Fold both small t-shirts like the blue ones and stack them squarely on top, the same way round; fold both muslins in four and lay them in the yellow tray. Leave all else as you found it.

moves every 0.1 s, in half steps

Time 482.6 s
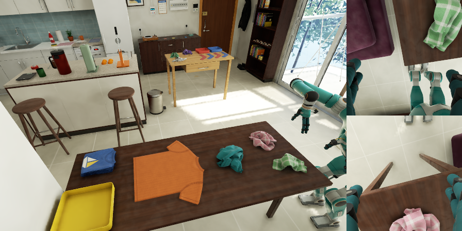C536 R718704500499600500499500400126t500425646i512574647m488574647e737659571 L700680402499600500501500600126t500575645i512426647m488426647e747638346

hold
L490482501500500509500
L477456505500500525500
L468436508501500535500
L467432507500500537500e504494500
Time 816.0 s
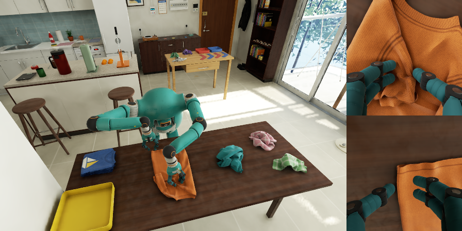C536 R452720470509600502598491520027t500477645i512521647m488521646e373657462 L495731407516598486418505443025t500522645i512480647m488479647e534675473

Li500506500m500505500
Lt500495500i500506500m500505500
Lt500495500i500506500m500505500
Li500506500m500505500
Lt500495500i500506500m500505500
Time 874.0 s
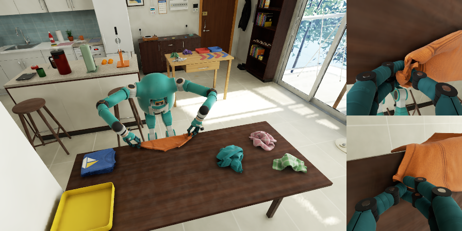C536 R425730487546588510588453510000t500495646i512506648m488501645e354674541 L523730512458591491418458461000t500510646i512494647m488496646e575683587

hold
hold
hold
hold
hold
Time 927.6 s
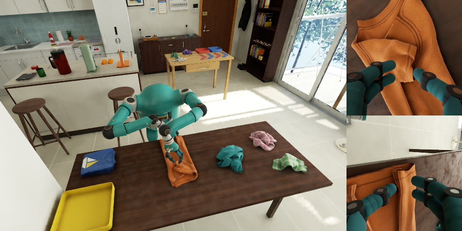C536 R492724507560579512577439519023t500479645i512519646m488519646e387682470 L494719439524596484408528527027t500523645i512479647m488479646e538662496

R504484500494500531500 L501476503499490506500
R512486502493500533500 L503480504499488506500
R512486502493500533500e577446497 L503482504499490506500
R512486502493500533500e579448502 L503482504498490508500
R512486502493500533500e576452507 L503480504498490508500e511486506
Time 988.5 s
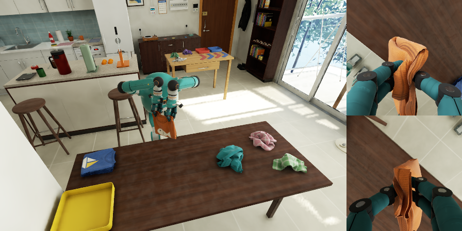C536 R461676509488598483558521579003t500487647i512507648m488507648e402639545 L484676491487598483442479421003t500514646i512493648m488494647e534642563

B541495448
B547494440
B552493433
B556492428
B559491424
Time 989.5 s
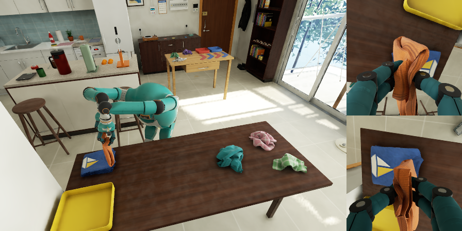C536 R376676467481598492590521538003t500487647i512507648m488507648e346639528 L388677440481598492410479462003t500514646i512493648m488494647e468642478

R499500502 B550493435
B544494443
B538495452
B530497461
B522498471
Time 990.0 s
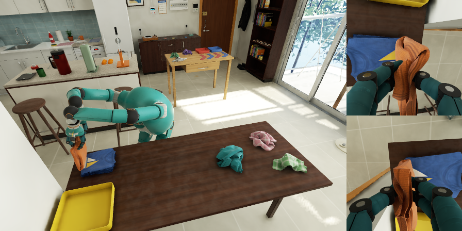C536 R342677463480598496596520521003t500488647i512507648m488507648e323639530 L349677435480598496404479479003t500514646i512493648m488494647e433642456

B513499482
hold
hold
hold
hold
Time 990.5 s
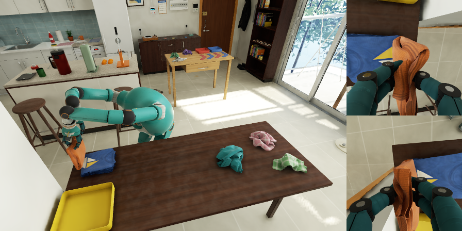C536 R340676464480598496596521519003t500488647i512507648m488507648e319639531 L345676436479598496404479481003t500514646i512493648m488494647e427642454

hold
hold
hold
hold
hold
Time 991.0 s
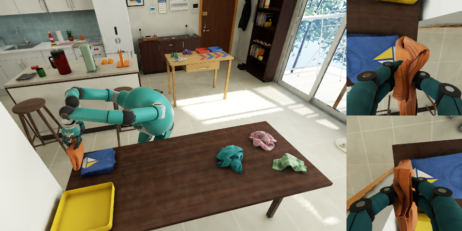C536 R339676464480598496596521519003t500488647i512507648m488507648e319639531 L345676435479598496404479481003t500514646i512493648m488494647e427642453

hold
hold
hold
hold
hold
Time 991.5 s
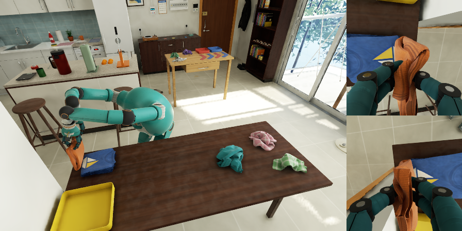C536 R339676464480598496596521519003t500488647i512507648m488507648e319639531 L345676435479598496404479481003t500514646i512493648m488494647e427642453

hold
hold
hold
hold
hold
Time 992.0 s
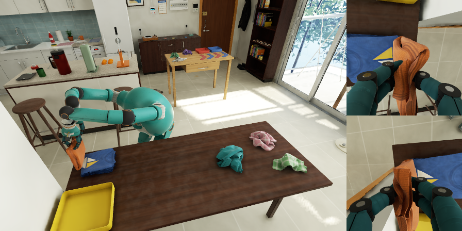C536 R339676464480598496596521519003t500488647i512507648m488507648e319639531 L345676435479598496404479481003t500514646i512493648m488494647e427642453

R495514497500496504500 L498514499498498504500
R489528494498494508500 L496528495498494508500
R486534492498492508500 L495534493498492508500
R489532494499492511500 L498530495497492510500
R513528501498496517500 L515526501496496516500
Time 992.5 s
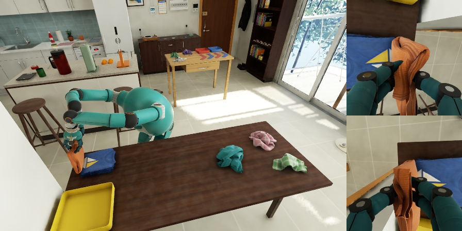C536 R337684463472596493593529524003t500487647i512507648m488507648e318642530 L344684434473596493407472476003t500514646i512494648m488494647e432644450

R538520505494498524500 L537522507494498524500
R551516507492500527500 L550518509494500528500
R552518510492500527500 L552520510494500528500
R553524511494500528500e544480478 L553526511494500528500
R558530511493500530500e559470475 L557532513493502530500
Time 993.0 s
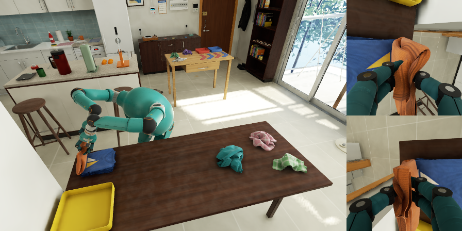C536 R350689465449585487582553521002t500487647i512507648m488507647e325639526 L357689437449585486418447479003t500514646i512494648m488494647e458648441

R561532513492500532500e567476470 L561534513493502530500
R559536512493500530500e569490465 L559536514494500531500
R553542511494500528500e568508460 L552544513494500528500
R547548510494500528500e570516461 L547550510494500528500
R544552511494500527500e580508466 L544552511494500527500
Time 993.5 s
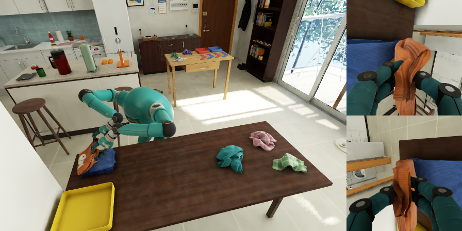C536 R363701468428566482564575517002t500487647i512507648m488506647e343638517 L371700440428566481436425483003t500514646i512494648m488494647e486656441

R543550510493500526500e586504472 L544552511494502527500
R537546507494500524500 L536548509494502524500
R528546506496500520500 L527548506494500519500
R523544504496500516500e558524482 L520546504495500518500
R520542504496500516500m500489495e566516488 L520542504496500516500
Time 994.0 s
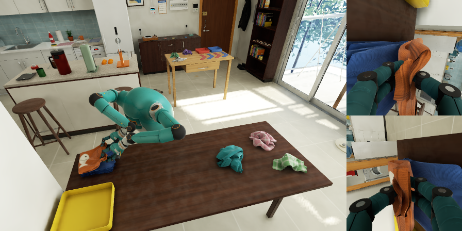C536 R371713470416550479548587513002t500487647i512506648m488506647e363643510 L379713442416550479452413487003t500515646i512494648m488494646e500665445

R519532503495500513500e552514492 L516532504497500514500
R512524502498500508500 L511522501497500510500
R506520501499500506500 L506520501497500505500
R506520501 L506520501497500505500
R508520502499500506500 L507520504499502506500e512540502
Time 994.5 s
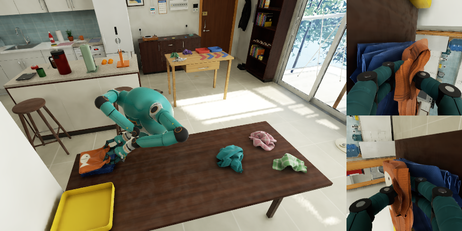C536 R374719470413543478542590511002t500487647i512506648m488506647e372647508 L381719443412543478458410490003t500515646i512494648m488495646e503671446

R508518502499500506500e511512497 L508518502499500506500e519552506
R506512501e513510498 L507514499e513536505
R500508500499500502500
R498504499
hold
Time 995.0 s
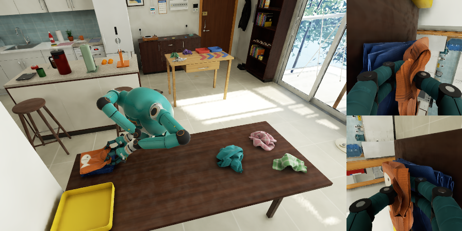C536 R375721471412541477540591510002t500487647i512506648m488506647e374650507 L382721443412541478460409489003t500515647i512495648m488496646e506678447

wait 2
R500500500 L499500497
R500498500t500514493i500491495m500493496 Lt500486494i500509495m500506497
Rt500503497i500502498m500504499 L501498498t500496497i500497498m500496499e505510503
R500496500t500494498i500512499m500513500 Lt500505498i500487499m500487500
Rt500491499i500514499m500514500 L500498500t500507499i500485499m500486500
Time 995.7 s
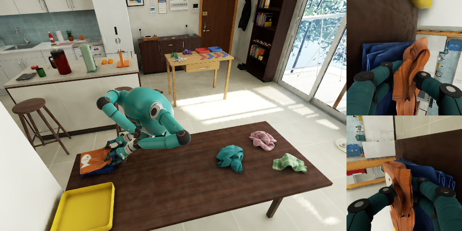C536 R375720471411541478539591510007t500486646i512510646m488509646e375649507 L382720443412541477461409490007t500516646i512492646m488492646e507679447

R501500498t500490500i500514500m500515501 Lt500508500i500484500m500484501
R501500498t500494500i500513501m500513501 L500502500t500505500i500485500m500485501e502510501
R503502499t500498500i500513501m500513501 Lt500501500i500486501m500486501e506512501
R503502499t500501500i500512501m500512501 L503506499i500487501m500487501
Ri500512501 Li500487502m500487502
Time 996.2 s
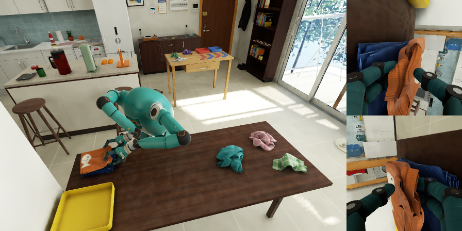C536 R375719471411540478539592509025t500477645i512519645m488519645e374648507 L382718443411540477461409490024t500523645i512482645m488482645e507679447

Ri500511502m500511502 L504508500m500487502
Li500488503
Lm500488502
R504508500i500510502 L503512499i500489503m500489503
Lm500489503
Ri500510503 B499501500
Rm500509502 B494505500
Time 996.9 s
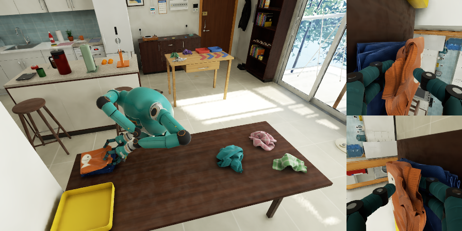C536 R375719471411540478539592509026t500478646i512521646m488521646e374648508 L382718443411540477461409490027t500522645i512478647m488478647e507679448

Li500491502 B485513500
B477521500
B473525500
Ri500506501 L505508498500500500500i500498500 B475524500
Ri500499499m500501500 Li500504499m500496500 B481518500
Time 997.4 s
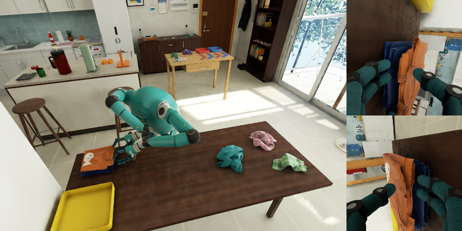C536 R391719474411541477539591510033t500478646i512529649m488528648e390649511 L398719446412541477461409490035t500522645i512471649m488470648e522680451

Ri500494498m500495499 Li500507498m500506499 B491508500
Ri500493498m500493499 Li500507498m500509498
Ri500494499m500494499
hold
Li500501500m500502500
